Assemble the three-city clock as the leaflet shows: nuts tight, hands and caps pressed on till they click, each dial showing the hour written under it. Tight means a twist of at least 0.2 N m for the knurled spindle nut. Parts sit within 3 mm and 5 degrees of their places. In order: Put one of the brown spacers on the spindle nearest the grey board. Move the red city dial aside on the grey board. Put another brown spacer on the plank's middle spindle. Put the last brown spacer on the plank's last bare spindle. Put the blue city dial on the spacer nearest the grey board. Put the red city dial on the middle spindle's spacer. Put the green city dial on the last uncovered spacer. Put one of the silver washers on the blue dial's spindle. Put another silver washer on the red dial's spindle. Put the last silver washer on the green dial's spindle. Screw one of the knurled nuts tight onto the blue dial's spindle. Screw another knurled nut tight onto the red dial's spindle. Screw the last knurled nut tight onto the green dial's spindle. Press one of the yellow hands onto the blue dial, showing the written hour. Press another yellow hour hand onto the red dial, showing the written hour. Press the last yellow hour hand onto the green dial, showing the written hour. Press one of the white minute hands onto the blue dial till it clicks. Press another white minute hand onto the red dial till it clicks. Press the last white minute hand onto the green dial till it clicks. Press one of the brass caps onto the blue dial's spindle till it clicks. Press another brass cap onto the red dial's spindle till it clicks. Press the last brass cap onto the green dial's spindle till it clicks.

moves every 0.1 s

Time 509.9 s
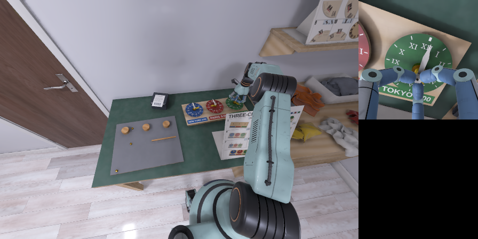C556 R606666405500600500600500499009t500487632i511506632m489506632e579571329 E493556

R502501499
R502501499
R500500499
R500501499
R500502499
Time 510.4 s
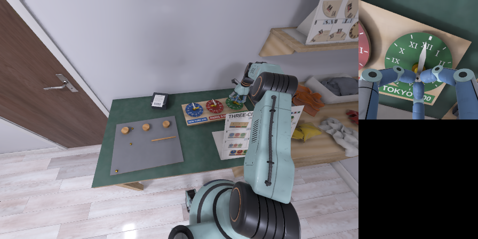C556 R606665404500600500600500499009t500487632i511506633m491506632e579570328 E493556

R500503499
R499503499
R499503500
R499503500
R497502499
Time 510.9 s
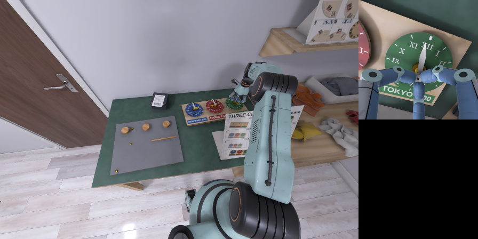C556 R606666405500600500600500499009t500488632i512507633m491507632e579570328 E493556

R497502500t500502499i497498498m501497498
R497501501
R497500501i496496498
R498501501
R499502501
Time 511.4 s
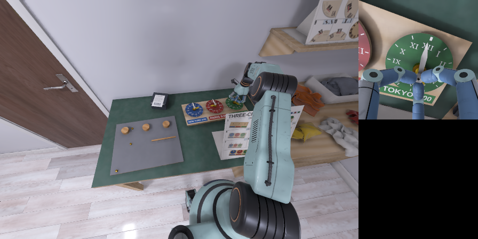C556 R605666405500600500600500499009t500488631i511507633m489506632e578570328 E493556

R499503500
R499503500
R499504500m503498499
R498503501t500501500
R497502502
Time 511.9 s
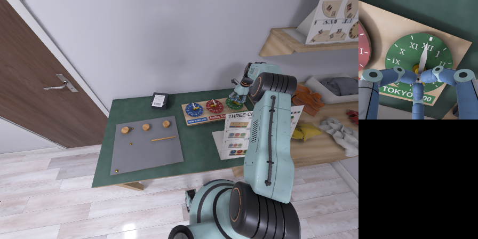C556 R605666405500600500600500499009t500488631i511507633m489506632e578570329 E493556

R497502503
R497502503
R498501502
R499501501i498496497
R499502500m504499498
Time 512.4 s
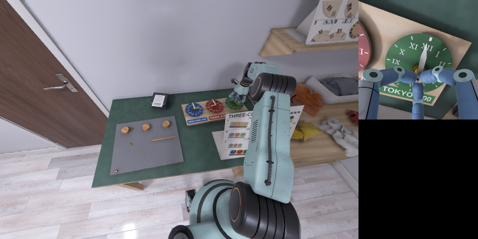C556 R605666405500600500600500499009t500488632i511507632m489506632e578571329 E493556

R499503500
R499504501
hold
R500502502
hold
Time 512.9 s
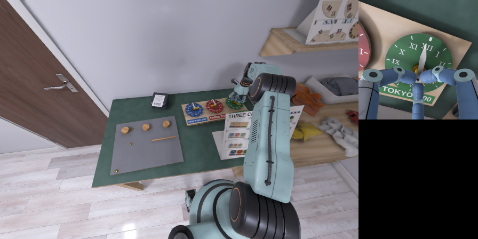C556 R605666405500600500600500499009t500488631i511506632m489506632e579571329 E493556

R500502501
R500503501
hold
R500504500
hold
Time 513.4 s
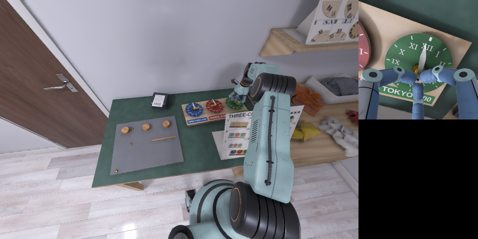C556 R605666405500600500600500499009t500488631i511506632m489506632e579571329 E493556

R502502501
R501502501
hold
R500503501
R500504500
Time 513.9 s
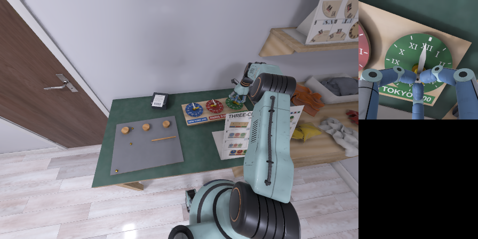C556 R605666405500600500600500499009t500488631i511505632m489506632e579571329 E493556

hold
R501504501
R502503500
hold
R501503499i497498499
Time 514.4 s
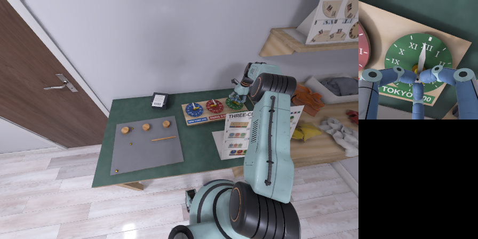C556 R606666405500600500600500499009t500487631i511505632m489506632e579571329 E493556

hold
hold
R500503500
R501502499
R503501498
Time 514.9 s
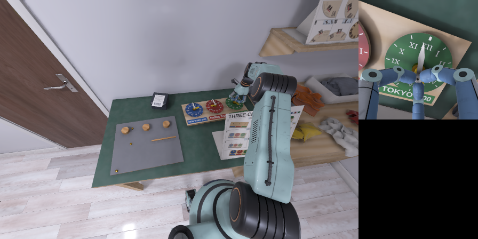C556 R606666405500600500600500499009t500487632i512505632m490506632e579571328 E493556

R503502499
R503501499
R501501498
R500502498
R500503499i496500498m501498499
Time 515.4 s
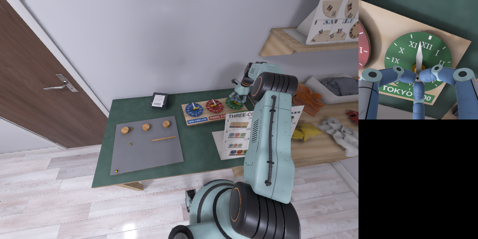C556 R606665405500600500600500500009t500487632i512505632m491507631e579570328 E493556

R500504499
R500504499
hold
R500502497
R500502498
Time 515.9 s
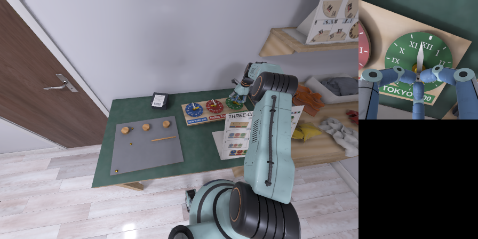C556 R606666404500600500600500500009t500488632i512506632m490506631e579570328 E493556

R500503500
hold
R500504500
hold
R500503499
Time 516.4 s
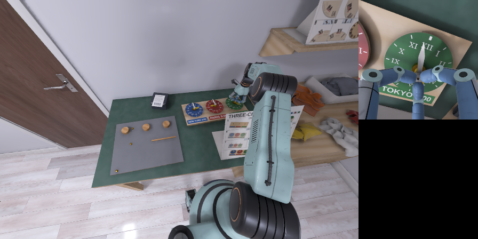C556 R606666405500600500600500499009t500488632i511506632m490506631e579571328 E493556

R499501499
R499502499i496498498m501498500
R499503500
hold
R500504500
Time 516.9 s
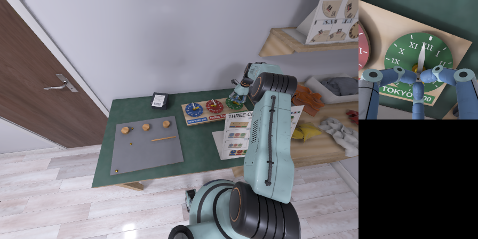C556 R605666405500600500600500499009t500488632i511506633m490506631e579570328 E493556

R500505500
hold
R499502500
R499503500
R500503500
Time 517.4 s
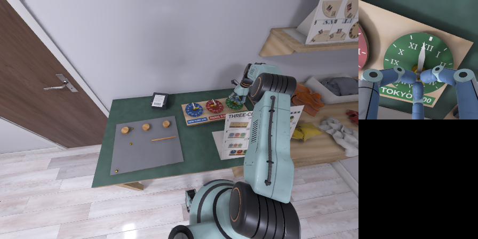C556 R606667405500600500600500499008t500488632i511506633m490506632e579571329 E493556

R500504500
hold
R500505500
Ri496497497
R500504500499500500500
hold
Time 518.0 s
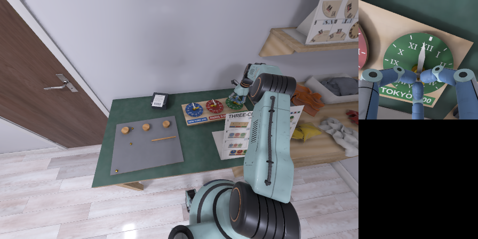C556 R606667405500600500600500499008t500488631i511506632m490506631e579572329 E493556

R500500501500500500500
hold
R500501500
hold
hold
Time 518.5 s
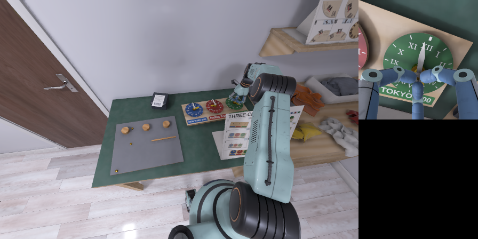C556 R606667405500600500600500499008t500488632i511506632m489505632e579571329 E493556

hold
R500501500500503500500
R500501500500507500500
R500501500500508500500
R500501500500507500500
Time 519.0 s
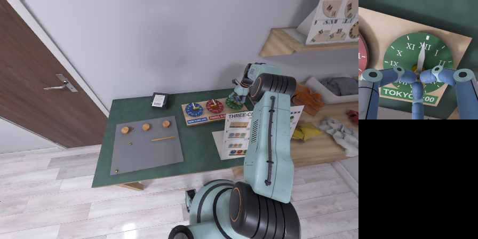C556 R606667405500600500600500490008t500488632i511506632m489505632e579571329 E493556

R500501500500504500500
R500501500500502500500
Rt500502499i497497498m501500500
hold
hold
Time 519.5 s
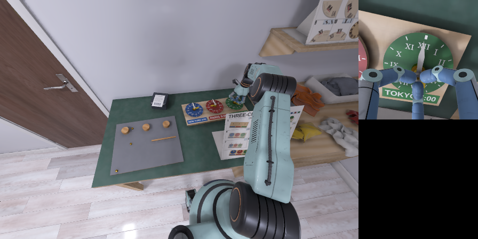C556 R606667405500600500599500487008t500488632i511506632m490505632e579571329 E493556

R500504501500501500500
R500507501500502500500
R500508500
R500509500
R500509500
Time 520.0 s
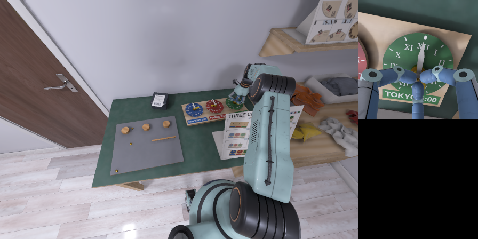C556 R606667405500600500599500486009t500488631i511506632m489506631e579572329 E493556

R500509500
R500510500
Ri497498499m503499499
R500510500
R500511500
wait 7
R500503501
R500504500
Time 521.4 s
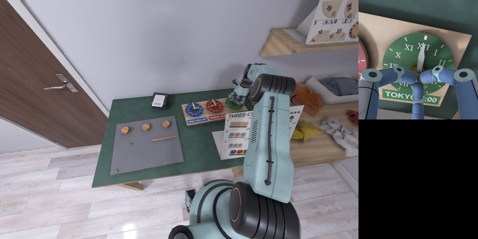C556 R606667405500600500599500486009t500488631i511506632m489506631e579572329 E493556

R500503500
R500500500
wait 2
R500500500m502499499
Rt500501500i499499500m501500500
R500499500t500499500i501501500m499501500
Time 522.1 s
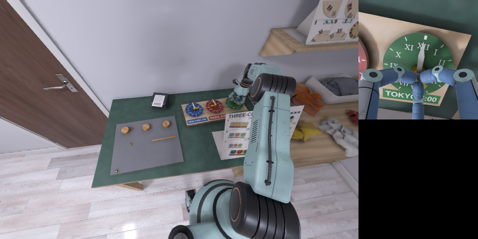C556 R606667405500600500599500486008t500488632i511506632m490506632e579572329 E493556

Rt500496500i503502500m497502500
R500494500i504502500m496502500
R498489499t500497500
R489485494500498500500t500498500i502501500
R476485489500495500500t500499501m499501501
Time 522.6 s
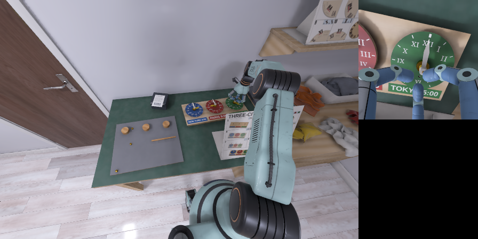C556 R602662403500600500599500488017t500483632i515508632m486508632e577567327 E493556

R463490484500493500500t500499501
R454497480500492500500
R450501478499491500500m499500500
R450502477499490500500
R450503477500489501500
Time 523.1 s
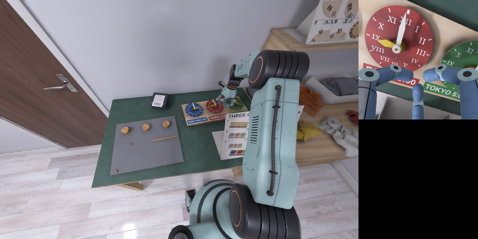C556 R577661392501600500600499505019t500483633i515508632m485509632e564549322 E493556

R451503478500489501500
R451502478499489500500
R450502478499488500500
R450503478499487501500
R451503478499486501500
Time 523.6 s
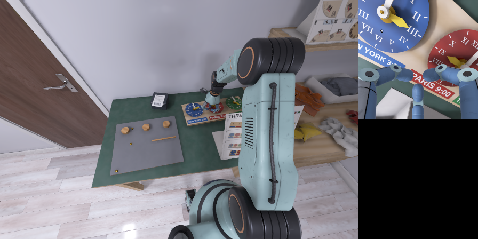C556 R549662380500600500596500528019t500483633i515508632m485509632e551540317 E493556

R451502478500486500500
R451502478500486500500
R450502478500485501500
R450503478499485501500
R449503482499485501500
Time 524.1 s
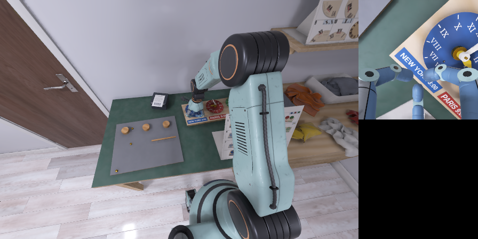C556 R522663368500600500584500554019t500483633i515508632m485509632e537536312 E493556

R448503485500485500500
R447502488500485500500
R446502491500485501500
R446503493499485501500
R446503494499485501500
